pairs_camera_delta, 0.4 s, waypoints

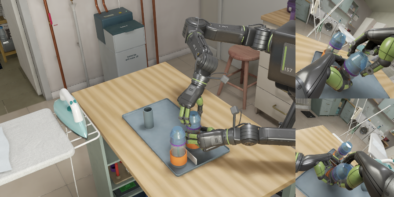R 173 81 1364, 10 86 51, -76 40 -51, 49, tips 15 10 124, 25 74 125, 7 75 125, -10 43 56, -22 42 51. L 179 133 1396, -49 -11 87, 83 -35 43, 48, tips 15 -12 124, 23 -75 125, 7 -76 126, -10 -43 56, -22 -42 51. Base. Camera 1774, -8 -84 -54

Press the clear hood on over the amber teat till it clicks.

R: position x=+0 y=-3 z=-1 rotation rx=-0.1 ry=-0.2 rz=+0.1 grip=-15 thumb thumb_x=+4 thumb_y=+45 thumb_z=-13 index index_x=-3 index_y=-20 index_z=-5 middle middle_x=-2 middle_y=-23 middle_z=-8 ring ring_x=+0 ring_y=+0 ring_z=+1 little little_x=+1 little_y=-1 little_z=+1 | L: position x=+0 y=+0 z=+0 rotation rx=+0.1 ry=+0.2 rz=-0.3 grip=-15 thumb thumb_x=+4 thumb_y=-41 thumb_z=-12 index index_x=-2 index_y=+21 index_z=-5 middle middle_x=-1 middle_y=+21 middle_z=-7 ring ring_x=+0 ring_y=+0 ring_z=+0 little little_x=+0 little_y=+0 little_z=+0 | base forward=+0 left=+0 turn_left=+0.0
